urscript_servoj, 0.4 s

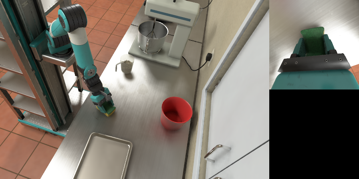R joints 35 39 134 -9 -25 164, 600 -312 26, 52 -19 -84, -34 -94 0, 53. Torso joints 737. Camera 840 -850 942, -12 61 -78, 95 30 9
servoj([0.6059, 0.6853, 2.3318, -0.1496, -0.4391, 2.8621])
rq_move(111)
set_torso([0.737])

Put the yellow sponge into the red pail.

servoj([0.6005, 0.6844, 2.3519, -0.1582, -0.4565, 2.8458])
rq_move(118)
